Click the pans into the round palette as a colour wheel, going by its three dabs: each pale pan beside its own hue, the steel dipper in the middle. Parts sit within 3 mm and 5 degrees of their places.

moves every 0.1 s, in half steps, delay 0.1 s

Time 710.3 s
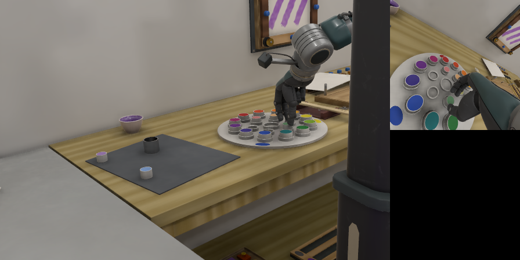C518 R552584514499600504483496599026t514527624i524568625m506567625r490541558l478540552e631499484

R497510526r500499504
R498524511r500500503l500500502
R502528501m501501500r500500502l500501503
R505534499m501501501r500500502
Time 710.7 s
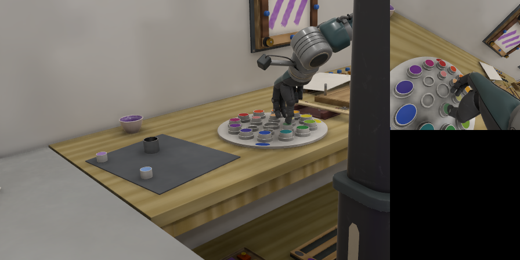C518 R552584518498600508483492598028t514525623i524568625m506568625r490540562l478539556e629499484

R504534500t502500501r500500502l501500502
Rt502500502r500500502l501500501
Rr500500502
Rt503499503l500500501
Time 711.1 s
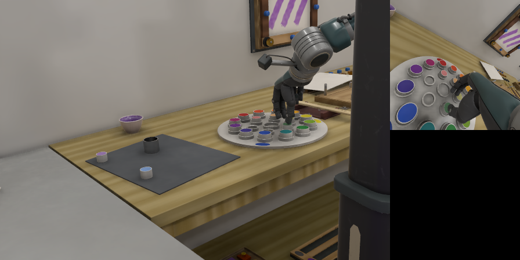C518 R552585518498600507483493598027t513526623i524568625m506569626r490540564l479539558e629499484

hold
R505522499
R505500499t504499502
R497482494505498499500t502500500m500499499
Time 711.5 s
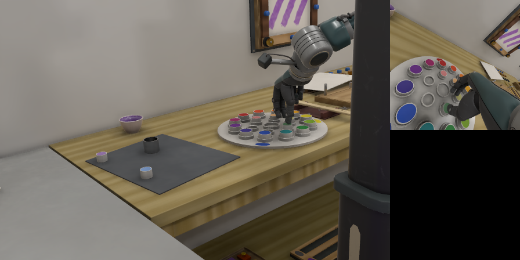C518 R552584518499600506483494598027t516526625i524568625m506569626r490540566l478539559e630499484

R480466483504494500500m500499500
R456460465503488499500t499501499
R434466450500486500500t499500499e470512512
R418478438498486499500t499500500
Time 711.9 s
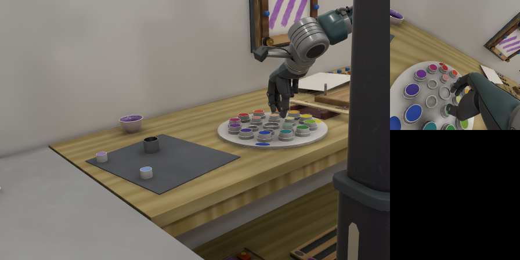C518 R545578513498600507477492597027t516526625i524568625m506568626r490540566l478539559e628500485

R412486437498486499500
R410492436498486499500
R411496434498486499500e432542505
R411498434498486499500e426540503
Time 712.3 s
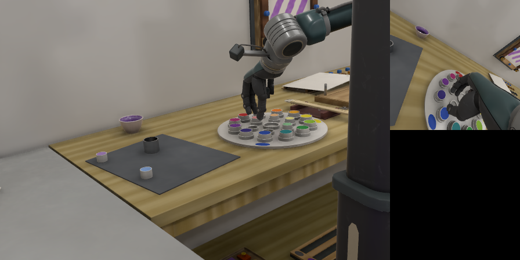C518 R527576500498600506467494594027t515526625i524568625m506568626r490540566l478539559e616508486

R410498436498486499500e423538501
R410498436498486499500e422538494
R410500436498486499500e419534492
R410500436498484499500
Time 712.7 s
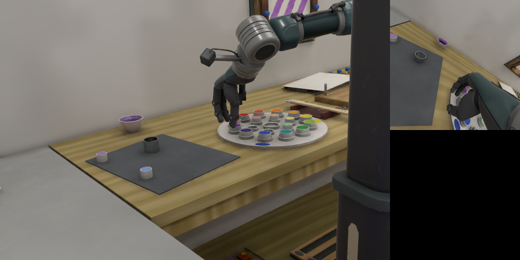C518 R509576488499600504458496591027t515526625i524568625m506568626r490540566l478539559e599516485

R410500436498484499500
R413500435497486498500e415524483
R411500434497486498500e413520482
R410500436498486499500e413516479
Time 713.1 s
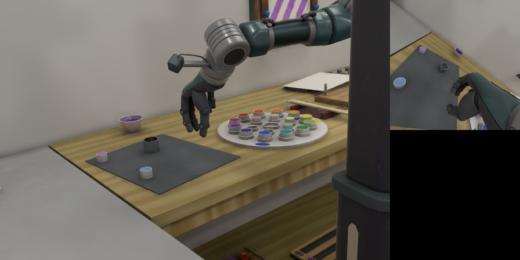C518 R492576475500600502449498586027t515526625i524568625m506568626r490540566l478539559e582521482

R411504434498486499500e415514471
R415510436497486501500e420510470
R420518442497486501500e428506469
R437522454498486499500
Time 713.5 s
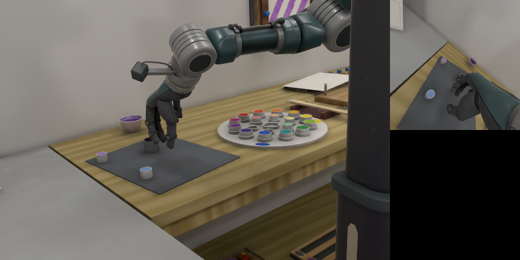C518 R474578463500600501441499581027t515526625i524568625m506568626r490540566l478539559e565524476

R455526467498488499500
R474526480500492500500
R488524488
R496514495
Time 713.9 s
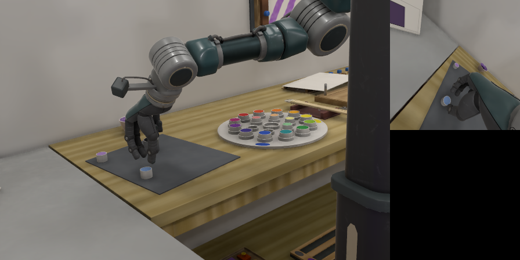C518 R468583459501600500436500577027t515526625i524568625m506568626r490540566l478539559e559524472

R501508498
R500504500
hold
hold
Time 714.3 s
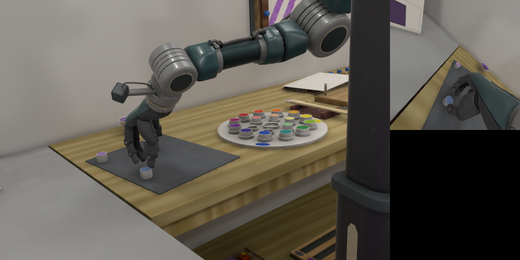C518 R468585459500600500436500577027t515526625i524568625m506568626r490540566l478539559e559524471

hold
R502508497
R502518497
R502524497
R502522497t500504500i500498501m500497500
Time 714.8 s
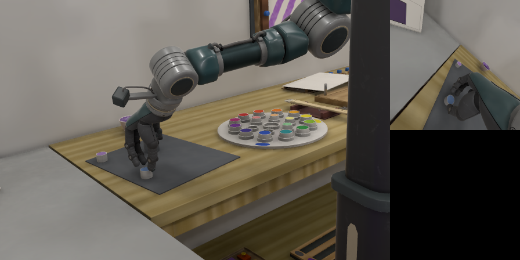C518 R468587459500600500436500577027t515526625i524568625m506568626r490540566l478539559e560525471

R501516498t500506500i500496501m500494500
R501510498i500495500
Rt500502499i499497499m500499499
R499498497t500509497i499496498m500497498r500500499l501500499
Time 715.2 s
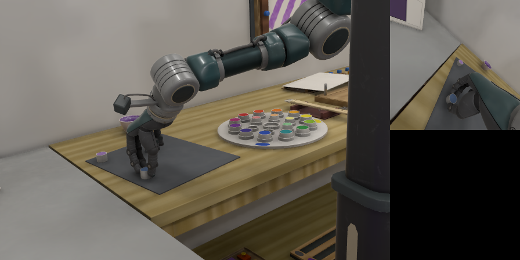C518 R468590458500600500436500577020t515529625i524564626m506564626r490540566l478539559e560525470

R499488497t501516495i499493498m499493497r500500497l501500497
R501474498e501492514
R510458506500502500500t501514496i499493498r500500497
R521446515500504500500r500500497l501500498
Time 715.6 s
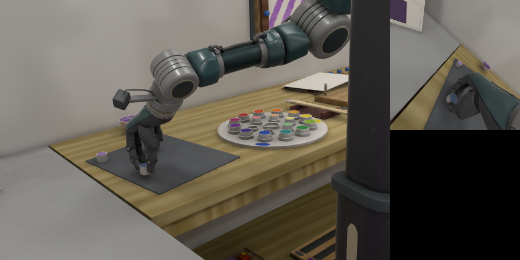C518 R469585459500600500437500577017t515531624i524564625m506564625r490540563l479539557e560524472

R545448531500504500500l501500498
R565458547500504500500r500500497l500500498e563486546
R581472559500506500500t501516495i499492498m500493497r500500497l500500498e580482549
R585482561500506500500t501518494i499491498m500492497l500500498e586480543
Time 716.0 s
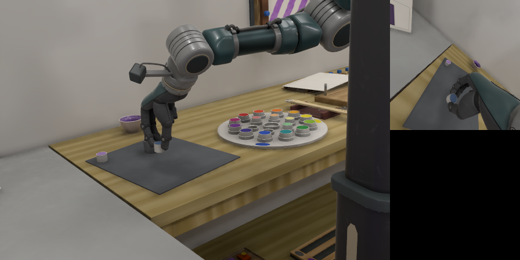C518 R480576467500600500439500579017t515531624i524564625m506563625r490540559l479540554e572522480

R586490559500506500500t501516495i499492498r500501498l500501498e590478536
R584496558t501514496i499493498m500493498l500501498e590476532
R583500560500504500500e590472529
R585502561501506498500m500493497r499501499l500501499e588468524
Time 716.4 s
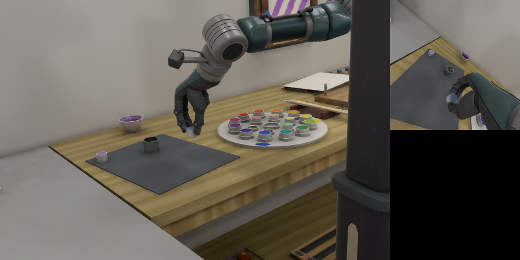C518 R495575478500600500441500581017t515531624i524564625m506563625r490541558l479540552e585519485

R585500561501506498500e588462519
R584500558500506500500e586458515
R584502558500504500500r500502499
R585502561500504500500
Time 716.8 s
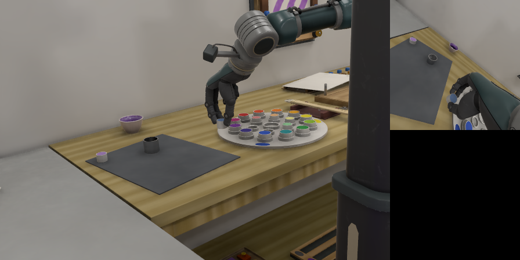C518 R512575490500600500445500584017t515531624i524564625m506563625r490541557l478541551e603512489

R585504561501506498500
R583508560501506498500e572450500
R577514554500506500500e561454499
R570520550
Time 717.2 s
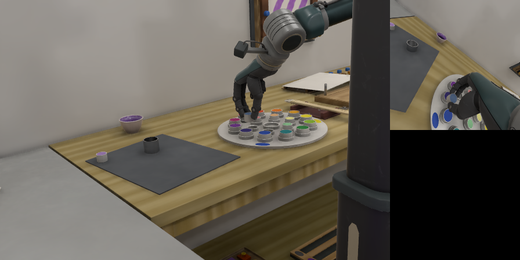C518 R531577504500600500448500586017t515531624i524564625m506563625r490543556l478541551e622500490

R553526536500504500500
R534528525500504500500
R515524511
R503520502
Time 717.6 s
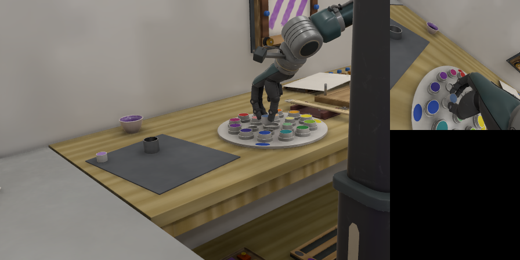C518 R539581510500600500450500587017t515531624i524564625m506563625r490543556l478541551e626497488

R499512497
R499506497
hold
hold
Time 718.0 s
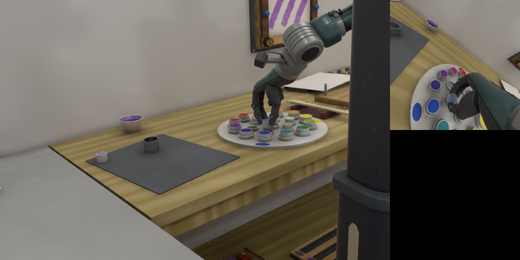C518 R540584510500600500450500587017t515531624i524564625m506563625r490543556l478541551e626498488

hold
R499506495
R499514495
R500518496
R501516498t501511497i499495498m500495498
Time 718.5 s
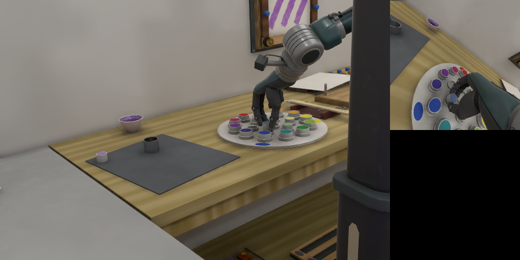C518 R540586510500600500450500587017t515531624i524564625m506563625r490543556l478541551e626500487

R499512497t500504499i500498499m500498499
R499510497t500500499i500501500m500501500
Rt500499500i500502500m500502500
R499500497t500499500i500502500m500503500
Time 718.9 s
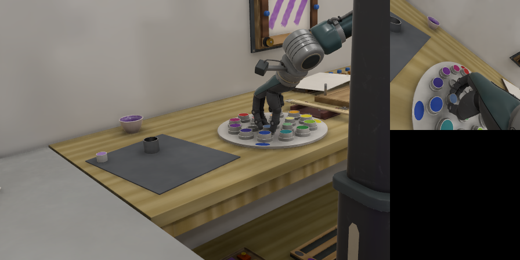C518 R540588510500600500450500587020t515529624i524564625m506564624r490543556l478541551e625501487

R499496497t500498500i500503500
R499492497t500497500i500503500m500504501
R497480501503500502500r500500501l500500501
R497474505505500503500r500499502
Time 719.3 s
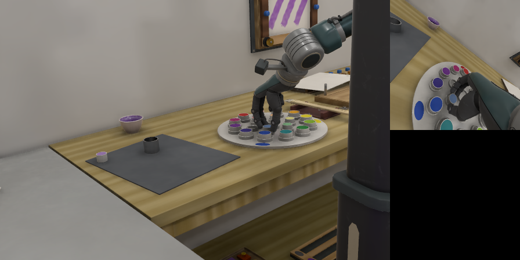C518 R540587510500600500450500587025t515527624i524567625m506567625r490543556l478541551e625500487

R491478516511500504500t500499500r500498506l501498505e501492505
R487490527513500505500r500499504l500499503
R487510522509500505500i499500500
R496524511r500498503l501498503
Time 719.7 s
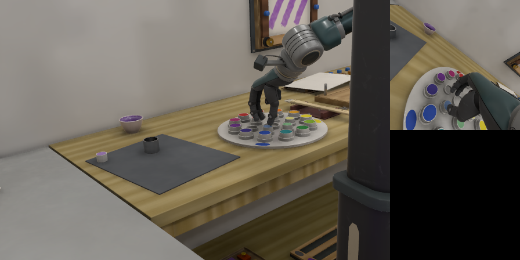C518 R538584515496600507451492587027t515526624i524568625m506568625r490541561l478540555e625500487

R502528501r500498504l501498503
R504536500
R504536500t501501501r500500502l500500501
Rt502500501r500501501l500501501
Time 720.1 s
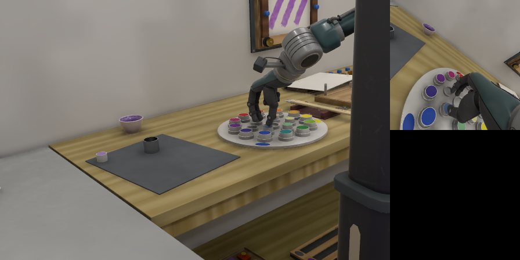C518 R537585515495600506450492586028t514525623i523568625m506568625r490539565l479538558e625500487

Rr500501501
R503534502t502500502l500501501
hold
R503522502t503500502
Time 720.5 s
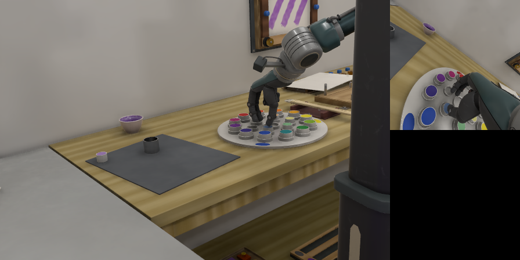C518 R537585515495600505450493586028t514525624i523568625m506568625r490540566l478539559e625500488

R504500500
R494480499504500500500t501501500m500499500
R475464492504496500500t499500500
R448458481503492499500
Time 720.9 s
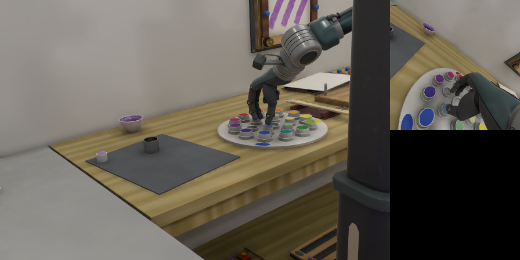C518 R536581515496600506450493586027t516526625i523568625m506568625r490540566l478539559e625499488

R423466473501490498500e452512523
R405478468498490499500e432522525
R396486467498490499500e421528521
R395492466498490499500e415532515
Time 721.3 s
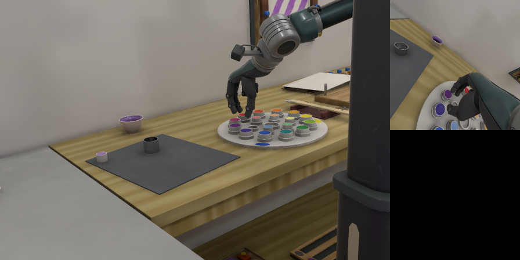C518 R522577511496600505445493583027t515526625i523568625m506567625r490540566l478539559e617502491

R396496467499490497500e411532510
R396498467499492497500e407528508
R395498466498492499500e406524506
R395498466498490499500e405520500
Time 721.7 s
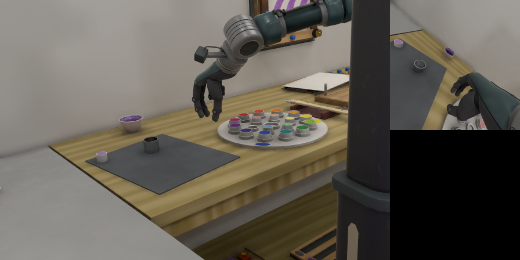C518 R498576504498600504439495579027t515526625i523568625m506567625r490540566l478539559e594509494

R396498467498490499500e405516496
R396498467498490499500e403510492
R395500466498490499500e402508489
R395498466500490500500e401504484
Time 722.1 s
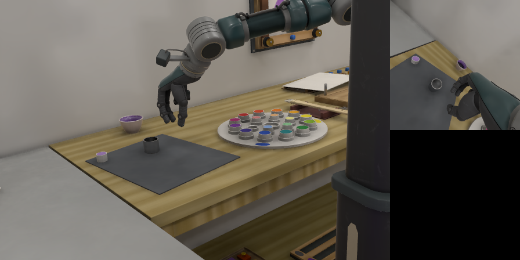C518 R477576498499600502433497575027t515526625i523568625m506567625r490540566l478539559e575512493

R395500466498490499500e401500479
R396500467498490499500e400496474
R396504467498492499500e399492467
R401510468500492500500e402490461
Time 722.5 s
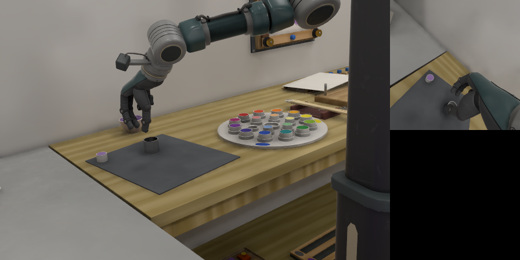C518 R456577492500600501429499570027t515526625i523568625m506567625r490540566l478539559e555511487

R409516470498490499500
R425522477498490499500
R447526483500492500500
R469526489
